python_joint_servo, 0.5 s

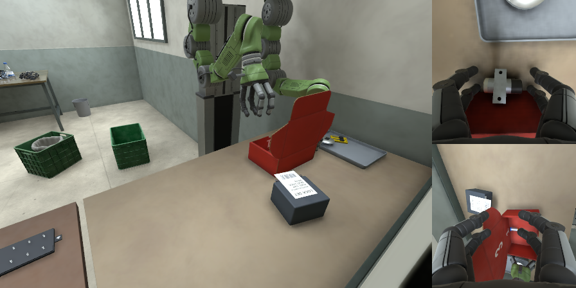R joints 0 -30 67 96 119 148 -57, 463 -200 251, 34 -1 -94, -94 5 -34, 50, tips 19 -33 146, 18 33 146, -18 33 146, -18 -33 146. L joints -10 -12 35 77 137 124 -33, 446 131 25, 0 0 -100, 100 -1 0, 89, tips 19 53 147, 18 -53 146, -18 -53 147, -18 53 147. Torso joints 828. Base. Camera 940 -636 488, -75 44 -50, 50 87 1
right.servo_j([-0.004, -0.525, 1.174, 1.668, 2.078, 2.578, -0.997])
right.gripper.move(0.050)
right.move_thumb(0.019, -0.033, 0.146)
right.move_index(0.018, 0.033, 0.146)
right.move_middle(-0.018, 0.033, 0.146)
right.move_ring(-0.018, -0.033, 0.146)
left.servo_j([-0.182, -0.213, 0.616, 1.340, 2.383, 2.169, -0.582])
left.gripper.move(0.089)
left.move_thumb(0.019, 0.053, 0.147)
left.move_index(0.018, -0.053, 0.146)
left.move_middle(-0.018, -0.053, 0.147)
left.move_ring(-0.018, 0.053, 0.147)
torso.move(0.828)
base.move(0.000, 0.000, 0.000)

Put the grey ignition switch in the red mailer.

right.gripper.move(0.051)
right.move_ring(-0.018, -0.034, 0.146)
left.servo_j([-0.179, -0.210, 0.600, 1.338, 2.399, 2.142, -0.569])
left.gripper.move(0.090)
